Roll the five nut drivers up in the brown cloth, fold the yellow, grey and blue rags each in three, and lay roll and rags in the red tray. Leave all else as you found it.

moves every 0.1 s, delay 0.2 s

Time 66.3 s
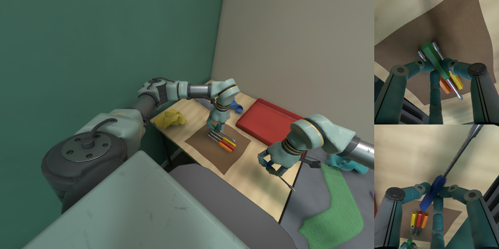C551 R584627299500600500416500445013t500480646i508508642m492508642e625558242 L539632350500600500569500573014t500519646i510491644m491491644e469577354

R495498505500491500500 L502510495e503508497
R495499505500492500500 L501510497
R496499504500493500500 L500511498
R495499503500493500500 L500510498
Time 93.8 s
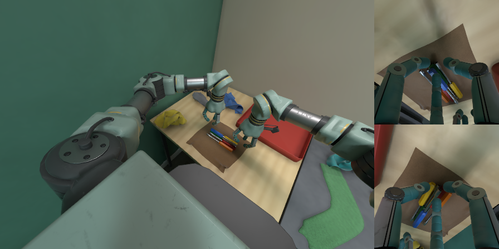C551 R571631332500600500432499427027t500479647i519511647m481511647e602559270 L537631366500600499568501573027t500522647i518489647m481489647e467572355

R508516506 L509516508
R504517502 L504517503
R502514500 L502514500
R500507499 L501507499
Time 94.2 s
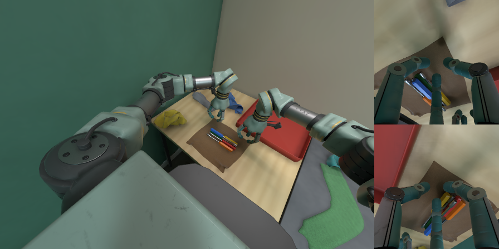C551 R577635338500600500432499427027t500479647i519511647m481511647e598561272 L543635373500600499568501573027t500522647i518489647m481489647e475573354

L500502499
hold
R500499498
hold
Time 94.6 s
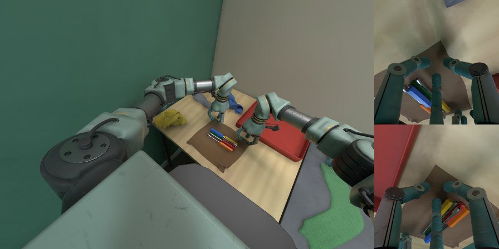C551 R577639339500600500432500427027t500479647i519511647m481511647e597564272 L544639374500600500568500573027t500522647i518489647m481489647e476575353

R500500498
R500502498 L500502499
R500506498 L500505499
R500508498 L500508498
R500510498 L500509498
R500509498 L500509498e505510496
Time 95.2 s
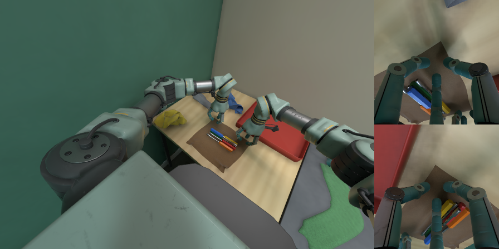C551 R577640339500600500432500427027t500479647i519511647m481511647e597564272 L544640374500600500568500573027t500522647i518489647m481489647e476576353

R500508498 L500508499
R500505498
hold
Rt500499500 Li501500500
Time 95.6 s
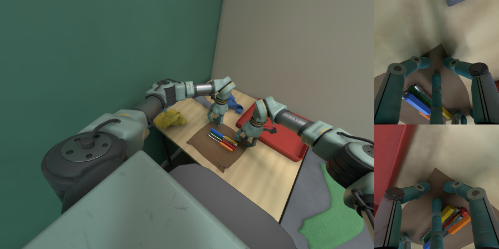C551 R577644339500600500432500427027t500479647i519511647m481511647e596567272 L544644374500600500568500573027t500522647i518489647m481489647e477579352

hold
Li501499500
Rt500504500i497498500m503498500 Lt500495500i497502500m504502500
R500502499i496498500m504498500 L500500498i496502500m505503500
Rt500505500i496498500 Lt500494500
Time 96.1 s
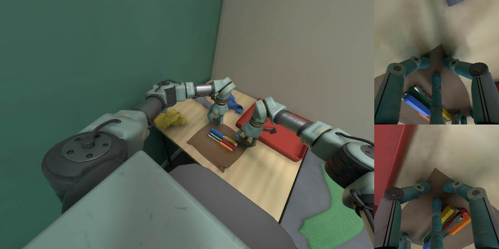C551 R577644339500600500432500427027t500478646i519511646m481511647e596567273 L544644374500600500568500573027t500521647i519489646m481489647e477579352

Rt500504500i496498500m504498500 Lt500494500i496502500m505503500
Rt500504500i496498500m504498500 Lt500494499i496502500m505503499
Rt500504500i496498500m504497500 Lt500494499i496502500m506503499
Rt500504500i496498500m501500500 Lt500495500i496503500m506503499
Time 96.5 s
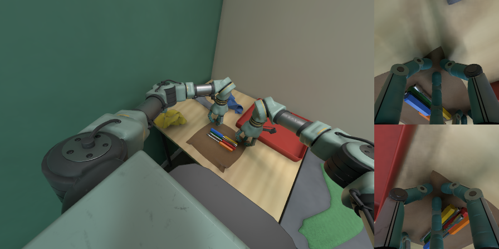C551 R577644339500600500432500427018t500484646i515508646m484509647e596567273 L545644374500600500568500573016t500514647i514492647m485491647e477579352

Rt500504500i496498500 Lt500496500i496503500
Rt500505500i496498500m499501500 Lt500496500i496503500m501500499
Rt500505500i496498500 Lt500495500i496502500
Rt500505500i496498500 Li496502500
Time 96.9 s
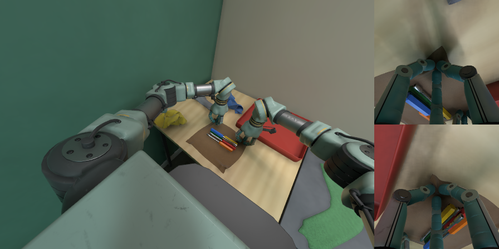C550 R575640341500600500431500427011t500489646i510506647m485509647e593564275 L543640376500600500569500572006t500508646i510495647m488493647e475576355

Rt500505500i496497500 Lt500495500i496502500
Rt500505500i496497500 Lt500495500i496503500
Rt500505497i494495496m507496497 Li495503500m499500501
Rt500514492i483489488m518490491 Li494504499
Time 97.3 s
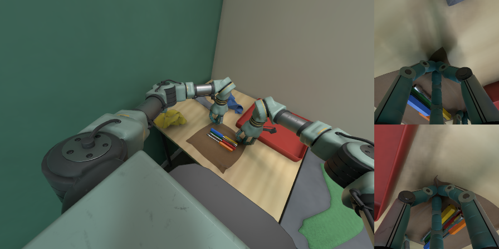C551 R577644339500600500432500427007t500493647i508506647m484509647e596567273 L544644374500600500568500573001t500504647i507495647m488493646e477579352

Rt500522486i474484479m526485483 Li496504498m501500500
Rt500523485i473482478m522487484 Lt500487493i487509491m511506494
Rt500520487m517490487 Lt500479487i477515482m521512486
Lt500474482i471518475m525514481
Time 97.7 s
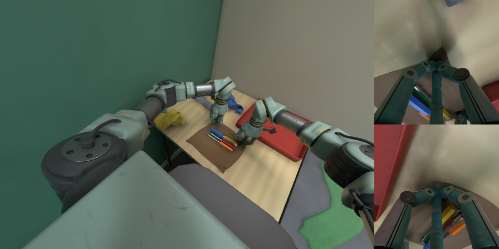C551 R577644339500600500432500427000t500497646i503505645m493503642e596567273 L545643374500600500568500573002t500505649i506495649m488493647e477579353

R500501498 Lt500475483i472519476m523513483
Ri478483480 L500502497
R500501498
R499501498
R499501499 L500501497
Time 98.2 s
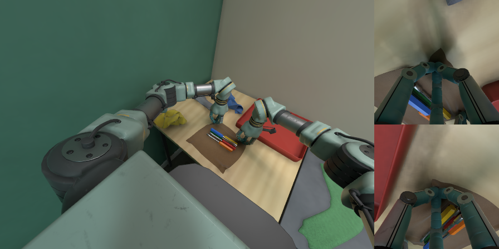C551 R577644339500600500432500427000t500496646i503506645m493503642e596567273 L545644374500600500568500573000t500502647i504493648m492496644e477579353

hold
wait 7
R499497498 L499497497
R498492497 L498492496
R498487496 L498486496
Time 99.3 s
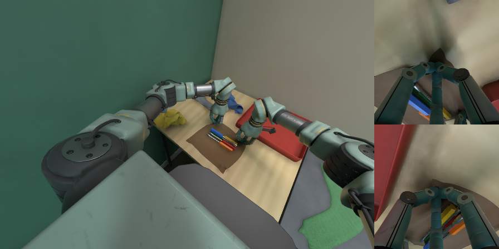C551 R577644339500600500432500427000t500496646i503506645m493503642e595567273 L545644374500600500568500573000t500502647i504493648m492496644e477579352

R497484495 L497481495m521512484
R497483494 L496479494
R496484494 L494479493
R495485493 L493482492
